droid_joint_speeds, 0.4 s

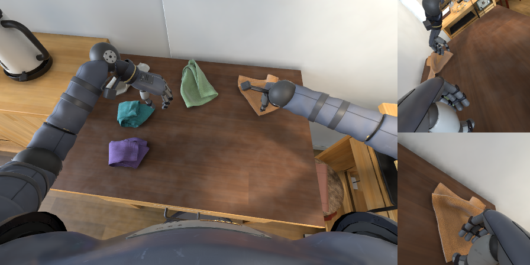R joints 48 47 -74 99 21 -69 81, 562 -249 847, 2 -1 -100, 95 -33 2, 30, tips 15 25 125, 21 69 126, 4 69 126, -12 70 122, -27 72 109. L joints 34 28 -30 89 72 -87 -58, 515 140 904, 0 0 -100, -3 100 0, 23, tips 15 -28 125, 21 -65 125, 4 -65 125, -13 -66 122, -28 -68 109. Torso joints 764. Base. Head 0 62. Camera 115 0 1456, 47 0 -88, 0 -100 0

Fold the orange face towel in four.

[-0.04, -0.06, -0.06, -0.15, -0.07, 0.09, 0.10, 0.69, 0.000, 0.000, 0.000, 0.000, 0.000, 0.000, 0.000, 0.000, 0.000, 0.000, 0.000, 0.000, 0.000, 0.000, 0.000, 0.00, 0.00, 0.00, -0.01, 0.00, 0.01, -0.01, 0.76, 0.000, 0.000, 0.000, 0.000, 0.000, 0.000, 0.000, 0.000, 0.000, 0.000, 0.000, 0.000, 0.000, 0.000, 0.000, 0.004, 0.000, 0.000, 0.000, 0.00, 0.00]
